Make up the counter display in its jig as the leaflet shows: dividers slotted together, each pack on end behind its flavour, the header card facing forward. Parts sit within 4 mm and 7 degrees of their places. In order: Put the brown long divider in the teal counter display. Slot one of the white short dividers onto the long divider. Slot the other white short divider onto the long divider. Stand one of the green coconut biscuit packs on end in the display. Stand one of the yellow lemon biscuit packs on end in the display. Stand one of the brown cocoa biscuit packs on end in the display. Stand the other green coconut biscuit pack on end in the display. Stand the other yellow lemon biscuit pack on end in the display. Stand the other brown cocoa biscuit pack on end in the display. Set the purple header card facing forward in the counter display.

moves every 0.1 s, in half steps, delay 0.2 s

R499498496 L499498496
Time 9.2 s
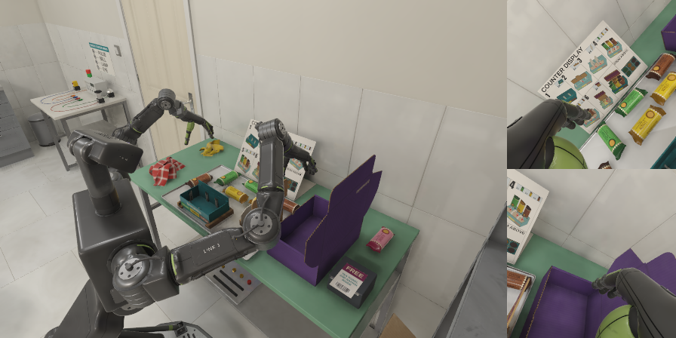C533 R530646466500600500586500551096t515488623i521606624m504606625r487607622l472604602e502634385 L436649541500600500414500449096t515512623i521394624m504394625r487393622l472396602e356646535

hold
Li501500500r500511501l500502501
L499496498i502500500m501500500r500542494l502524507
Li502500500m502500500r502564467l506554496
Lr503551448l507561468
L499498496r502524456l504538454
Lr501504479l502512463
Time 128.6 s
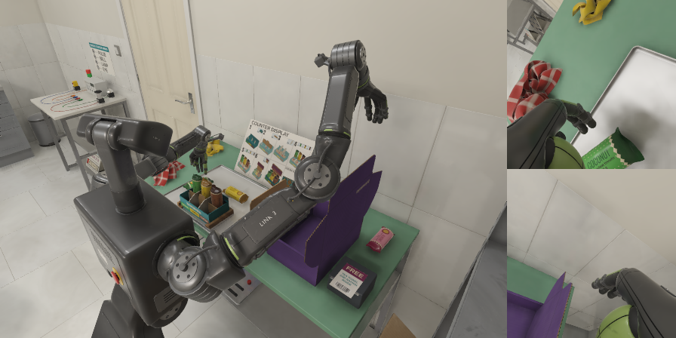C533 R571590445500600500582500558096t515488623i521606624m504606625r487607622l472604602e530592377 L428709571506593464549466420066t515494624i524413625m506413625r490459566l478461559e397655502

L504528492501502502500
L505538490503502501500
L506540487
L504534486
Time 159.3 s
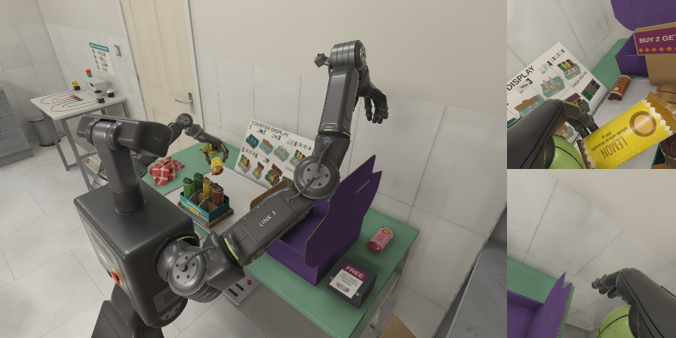C533 R571590445500600500582500558096t515488623i521606624m504606625r487607622l472604602e530592377 L452672537519597482402517489049t515486624i524422625m506422625r490457556l478458551e372662498

L467462460527526455500
L469472460532520457500
L471478459536516458500
L471486457540512461500
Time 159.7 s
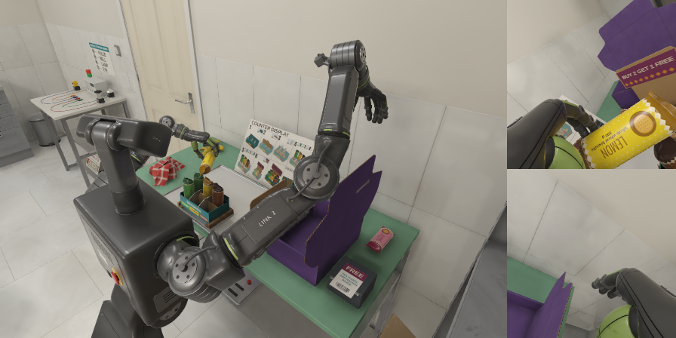C533 R571590445500600500582500558096t515488623i521606624m504606625r487607622l472604602e530592378 L446663530548588496414548515049t515486624i524422625m506422625r490457556l478458551e359669490

L471492457543508464500
L473498457546506467500
L474502456547504471500
L476506455551500476500
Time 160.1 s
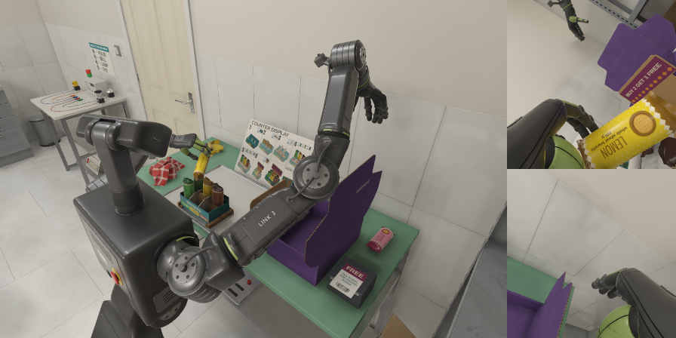C533 R571590445500600500582500558096t515488623i521606624m504606625r487607622l472604602e530592378 L440660522571568518431561539049t515486624i524422625m506422625r490457556l478458551e353683477

L477510457552496480500
L477514457554496484500
L477516457557494487500
L478516459558494491500
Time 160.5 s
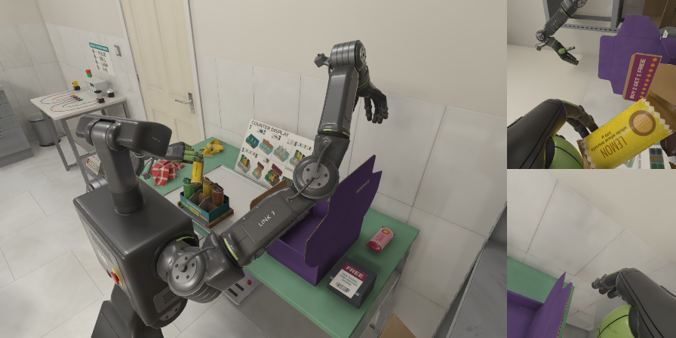C533 R571590445500600500582500558096t515488623i521606624m504606625r487607622l472604602e530592378 L436661515579547540439553558049t515486625i524422625m506422625r490457556l478458551e354693464

L476518462558492495500
L477518463557492500500
L478516467556492502500
L485518475547494503500
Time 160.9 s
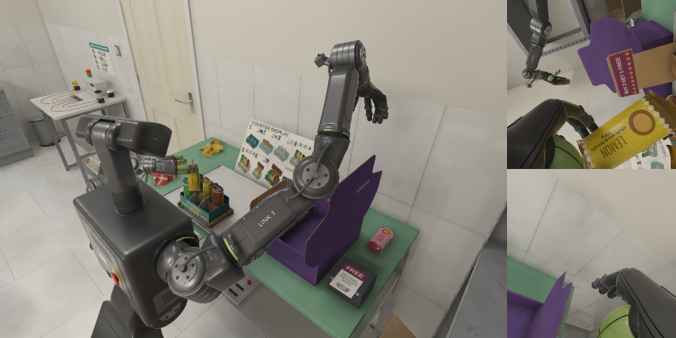C533 R571590445500600500582500558096t515488623i521606624m504606625r487607622l472604602e530592378 L430665507578517561437524574049t516486625i524422625m506422625r490457556l478458551e358704442

L494520487537494502500
L499518496522496503500
L503512501509500501500
L503506501503500501500
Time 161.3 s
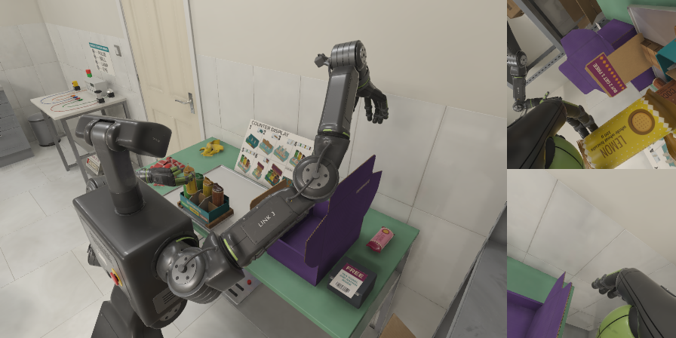C533 R571590445500600500582500558096t515488623i521606624m504606625r487607622l472604602e530592378 L428668504574501567433502574049t516486625i524422625m506422625r490457556l478458551e361707432

Lt501470493i498515498
hold
hold
L504498505500498500500
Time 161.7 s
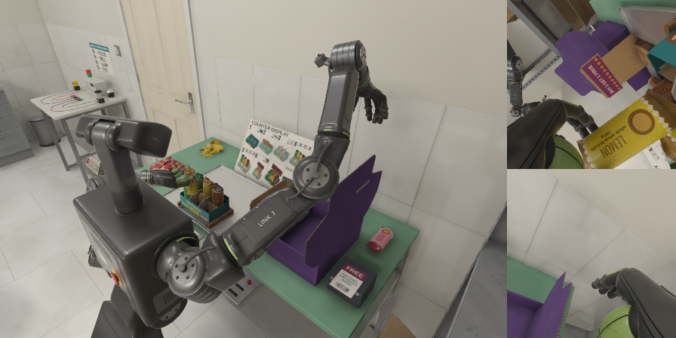C533 R571590445500600500582500558096t515488623i521606624m504606625r487607622l472604602e530592378 L428670504574500567433500574049t516486625i524422625m506422625r490457556l478458551e361707432

L508498512501496502500
L515502518499496503500
L518508523499494503500
L515518518
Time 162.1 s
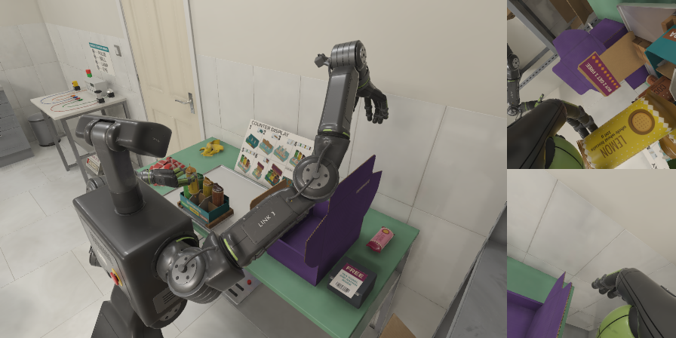C533 R571590445500600500582500558096t515488623i521606624m504606625r487607622l472604602e530592378 L430670507573501568432500573049t516486625i523422625m506422625r490457556l478458551e362707434

L509526508
L503532501t500470493
L499536498500498500500
L501534496500492500500e495500468
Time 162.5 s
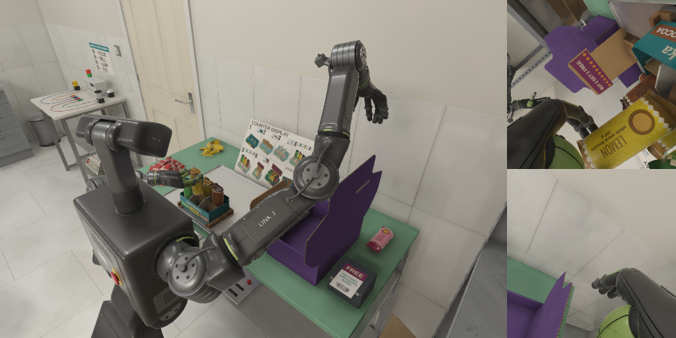C533 R571590445500600500582500558096t515488623i521606624m504606625r487607622l472604602e530592378 L433676510572502570430499572049t515486625i523422625m506422625r490457556l478458551e364708433

L502534495500482500500e485496455
L504528494500468500500e483494438
L507524496500456500500e486492427
L506522494500454500500e489488430
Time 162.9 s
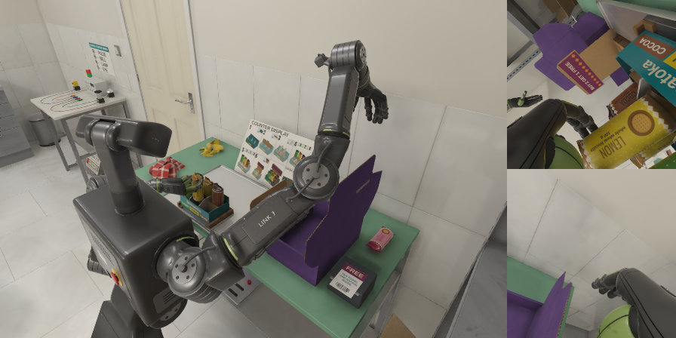C533 R571590445500600500582500558096t515488623i521606624m504606625r487607622l472604602e530592378 L433683510564502576424499564049t514486624i523422625m506422625r490457556l478458551e363708426

L504524494500460500500e493488443
L502528495500474500500e488488464
L501530497500488500500e478488486
L500524500e475490500
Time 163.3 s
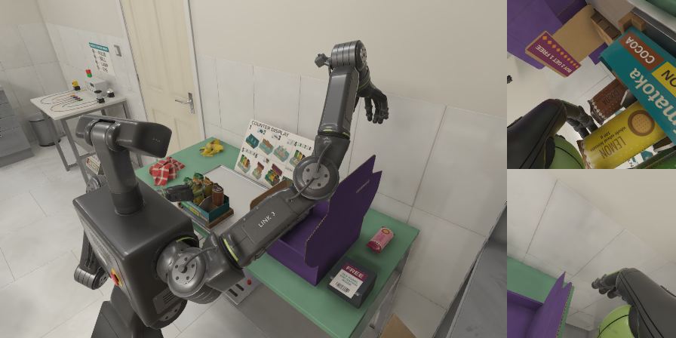C533 R571590445500600500582500558096t515488623i521606624m504606625r487607622l472604602e530592378 L433690509537502593407499537049t514486624i523422625m506422625r490457556l478458551e360705411

L497514499e477492506
L497506499
hold
hold
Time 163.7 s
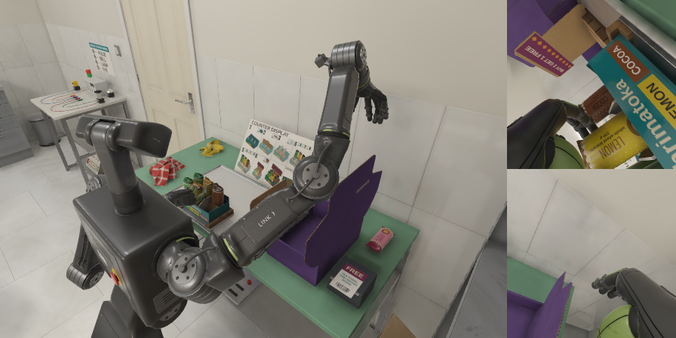C533 R571590445500600500582500558096t515488623i521606624m504606625r487607622l472604602e530592378 L433694510535503594406499535049t514486624i523422625m506422625r490457556l478458551e356703411

hold
L498496494505500496500e487492500
L495498491508500493500e476488498
L495500491508500491500e480488496
L495500491508500493500e487492494
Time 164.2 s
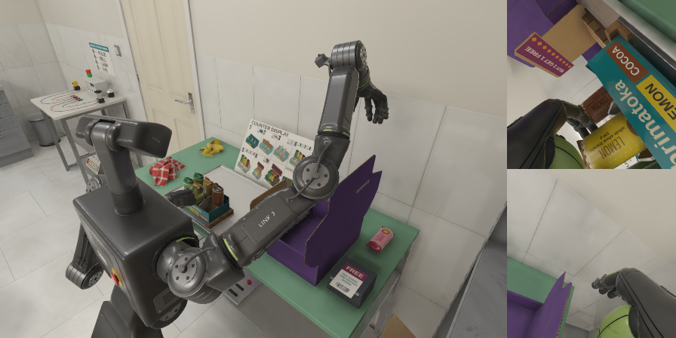C533 R571590445500600500582500558096t515488623i521606624m504606625r487607622l472604602e530592378 L433694509535500594406500535049t514486624i523423625m506422625r490457556l478458551e353702411

L496498495505500496500
hold
hold
hold
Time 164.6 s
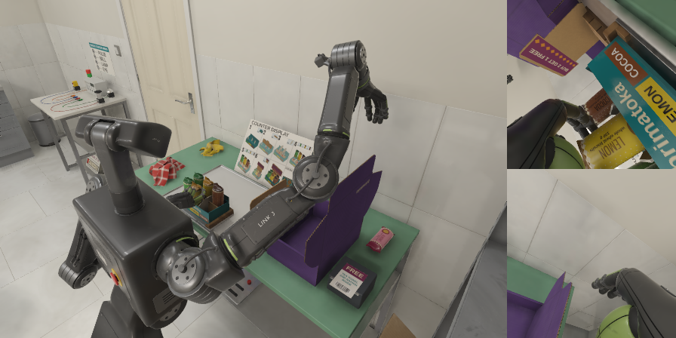C533 R571590445500600500582500558096t515488623i521606624m504606625r487607622l472604602e530592378 L432694508535495594406502535049t514486624i523423625m506422625r490457556l478458551e351701410

Lt501484498i499508499m500507499
Lt501500500i500501500m500501500e489494506
Lt500502500i500498500m500498500
Lt500503500i500496500m500496500
Lt499503500i500495500m500495500
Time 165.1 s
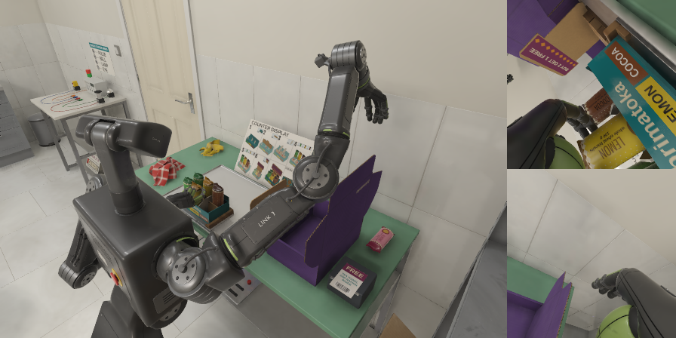C533 R571590445500600500582500558096t515488623i521606624m504606625r487607622l472604602e530592378 L432694508535495593406502535052t515489625i523422626m506422625r490457556l478458551e350700411

hold
Lt500501500m500499500r500502504l500501503
hold
Lt500499500r500501504e491498505
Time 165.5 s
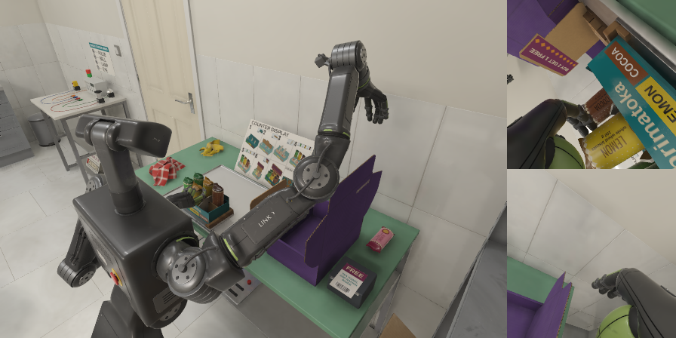C533 R571590445500600500582500558096t515488623i521606624m504606625r487607622l472604602e530592378 L432694508535495593406502535059t514491625i524417626m506417625r490457556l478458551e350700411

Lr500500502l500500502
Lr500500502e488494508
L499496498r500500502l500500502
hold
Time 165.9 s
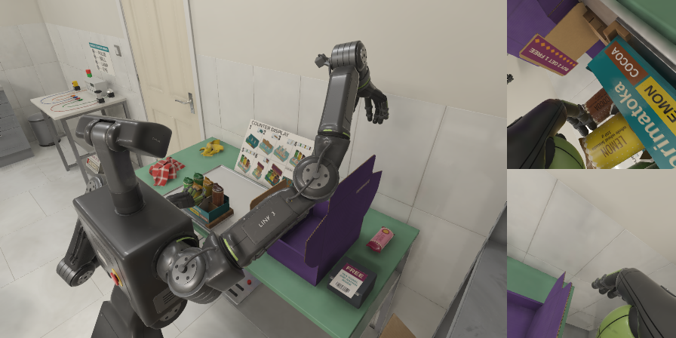C533 R571590445500600500582500558096t515488623i521606624m504606625r487607622l472604602e530592378 L432694508535495594406502535059t514491625i524417626m506417625r490458560l478459554e348700412

Lr500501501
L499494496l501501501
L499488496t501499500r500500502l501501502
L497478499r500500502l501501503
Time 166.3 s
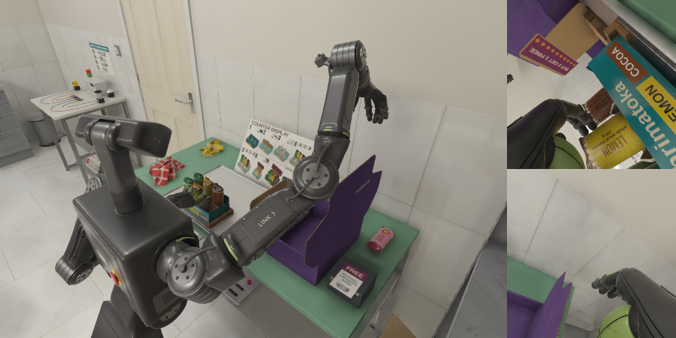C533 R571590445500600500582500558096t515488623i521606624m504606625r487607622l472604602e530592378 L432694508535495594406502535059t514491625i524417626m506417625r490459562l478459556e347699412

L497464499r500500502l500500502
L497448499l500500501
L499436498r500501501l500500501
L499430498
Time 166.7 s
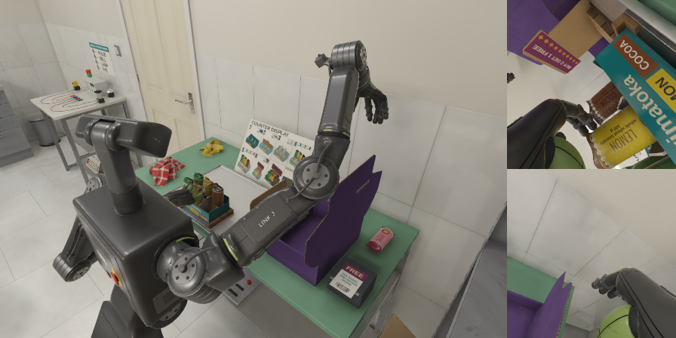C533 R571590445500600500582500558096t515488623i521606624m504606625r487607622l472604602e530592378 L432688508535495593407502535058t515490625i524417626m506417625r490459564l479461559e343697417

L497432499r500500501e537526504
L497444499r500500501
L499460498
L499476498
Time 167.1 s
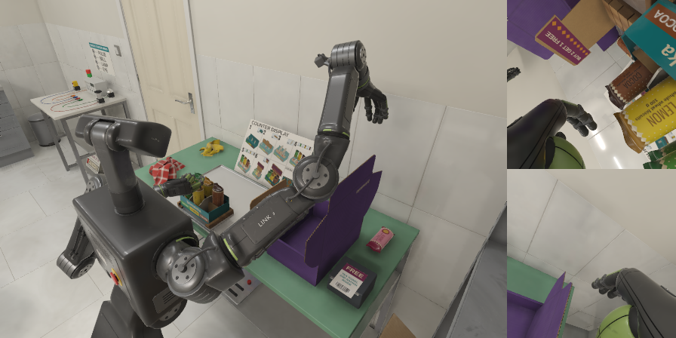C533 R571590445500600500582500558096t515488623i521606624m504606625r487607622l472604602e530592378 L432674508535495593406502535058t515490625i524417626m506417625r490460565l478461559e348701419

hold
L497496499
hold
hold
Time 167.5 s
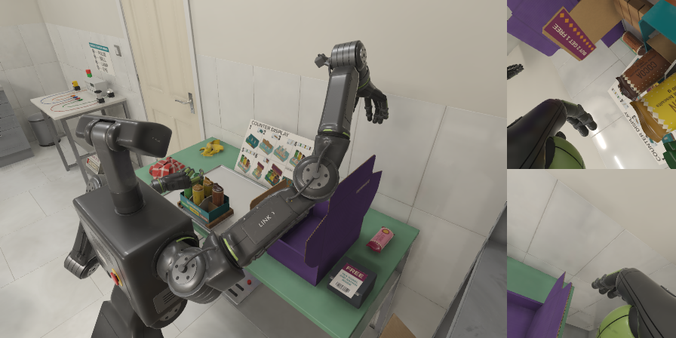C533 R571590445500600500582500558096t515488623i521606624m504606625r487607622l472604602e530592378 L432670508535495593407502535058t515490625i524417626m506417625r490460566l478461559e350702420

L490486501
L483478506
L487484505
hold
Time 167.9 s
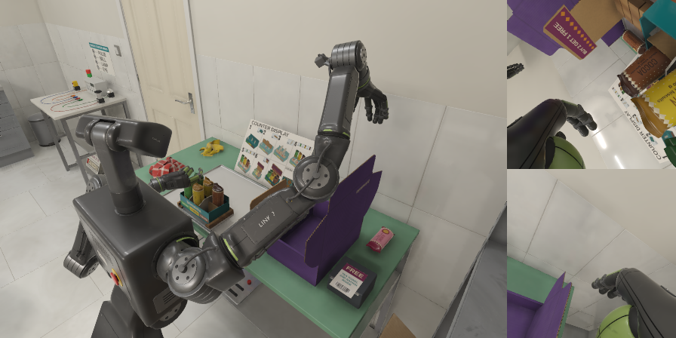C533 R571590445500600500582500558096t515488623i521606624m504606625r487607622l472604602e530592378 L431667509535495593407502535058t515490625i524417626m506417625r490460566l478461559e348701421

hold
hold
B500499499
B500498496
B500497495
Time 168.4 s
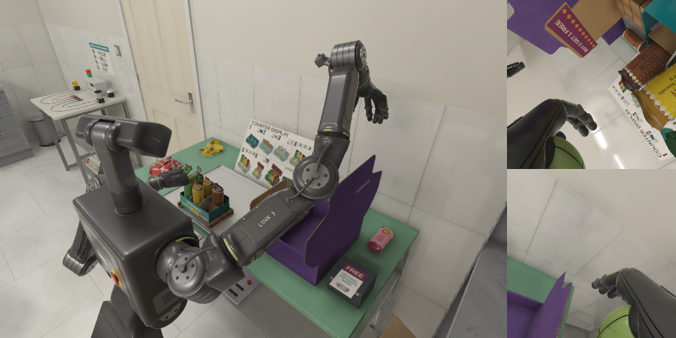C533 R571590445500600500582500558096t515488623i521606624m504606625r487607622l472604602e530592378 L430667509535495593407502536058t515490625i524417626m506417625r490460566l478461559e348701422

hold
B500499498
L497498499 B501499497
B501497495
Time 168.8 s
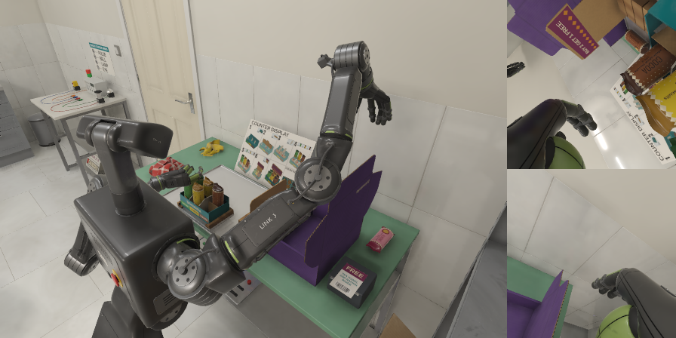C533 R573590443500600500582500557096t515488623i521606624m504606625r487607622l472604602e530592376 L432667508536495593407502536058t515490625i524417626m506417625r490460566l478461559e349701422

B500496494
B500496493
B501495491
B501493489
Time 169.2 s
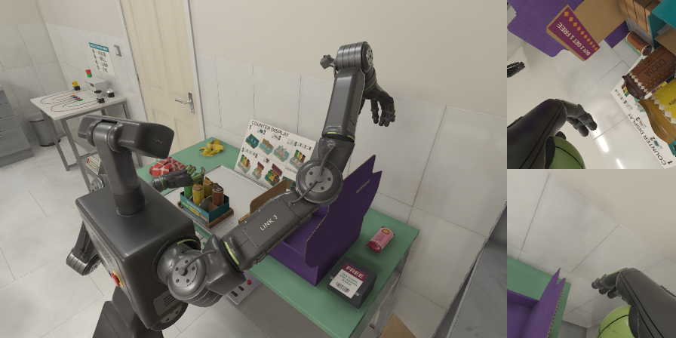C533 R574590440500600500583500555096t515488623i521606624m504606625r487607622l472604602e531592373 L436667507538495592408502538058t515490625i524417626m506417625r490460566l478461559e351701422

B501493488
B501493487
B501492485
B501491484
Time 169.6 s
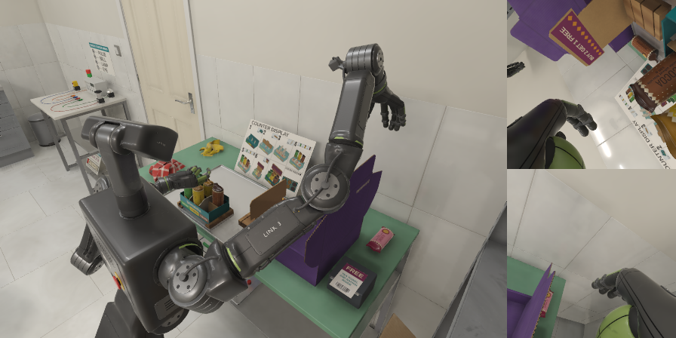C533 R579590432500600500585500552096t515488623i521606624m504606625r487607622l472604602e534592368 L443667505541495591409502541058t515490625i524417626m506417625r490460566l478461559e355701423

B501490484
B501490484
B501490483
B501490482
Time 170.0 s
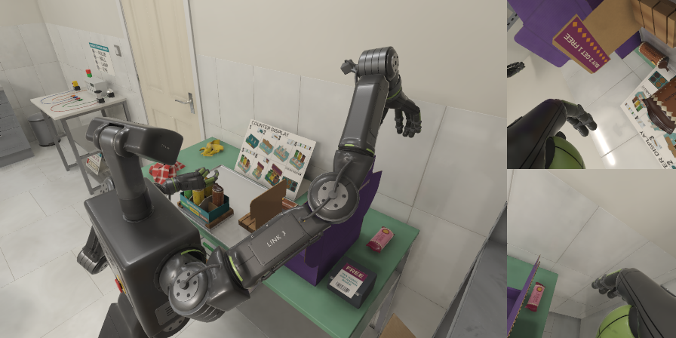C533 R584590422500600500588500548096t515488623i521606624m504606625r487607622l472604602e536592359 L452667501546495589411502546058t515490625i524417626m506417625r490460566l478461559e360701424

B501490483
B501490483
B502490483
B502490483
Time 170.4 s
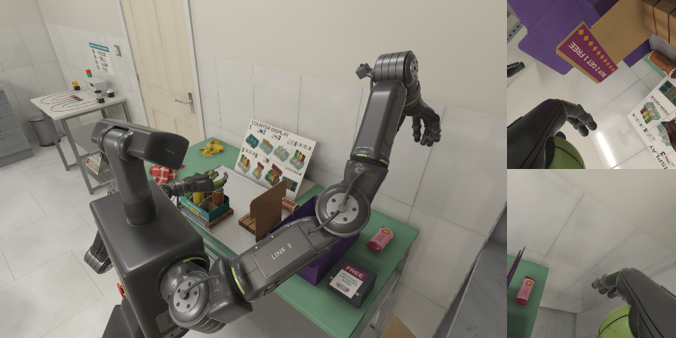C533 R590590410500600500590500543096t515488623i521606624m504606625r487607622l472604602e538592351 L462667496550495586414502550058t515490625i524417626m506417625r490460566l478461559e366701424

B501491484
B501491484
B501492485
B501492486
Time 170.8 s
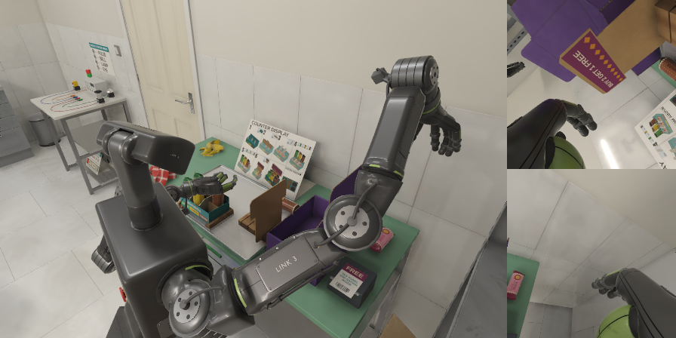C533 R595590399500600500592500539096t515488623i521606624m504606625r487607622l472604602e540592342 L471667492555495584416502555058t515490625i524417626m506417625r490460566l478461559e372701424

B501493488
B501493489
B500494490
B500495491
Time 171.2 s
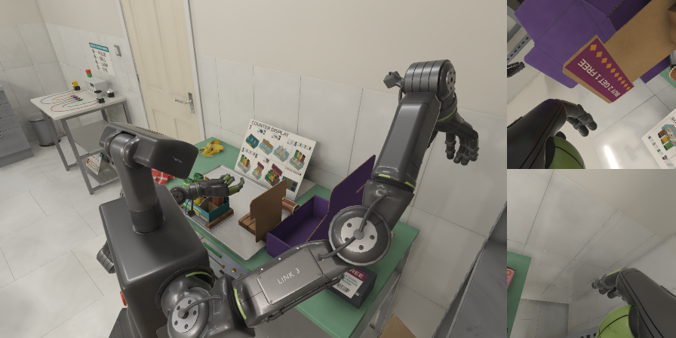C533 R597590391500600500593500536096t515488623i521606624m504606625r487607622l472604602e541592337 L477667488557495582418502558058t515490625i524417626m506417625r490460566l478461559e375701424

B501496493
B501497495
B500498497
B500499498
